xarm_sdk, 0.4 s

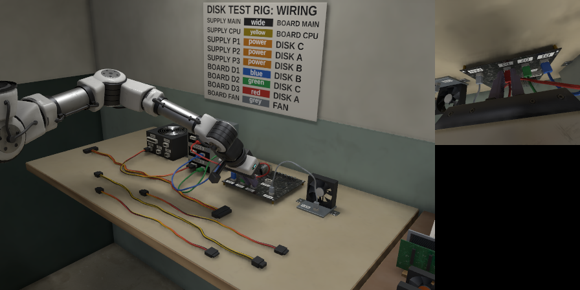R 854 -210 40, 60 4 -80, -7 100 0, 15. Base. Camera 29 -907 549, 66 67 -34, 71 -70 0
arm.set_servo_cartesian([854.0, -210.1, 40.1, -179.9, 37.1, -176.1])
arm.set_gripper_position(112)
base.move(0.0, 0.0, 0.0)

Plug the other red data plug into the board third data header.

arm.set_servo_cartesian([856.2, -209.3, 26.1, -179.5, 36.5, -175.9])
arm.set_gripper_position(0)
base.move(0.1, 0.0, 0.0)
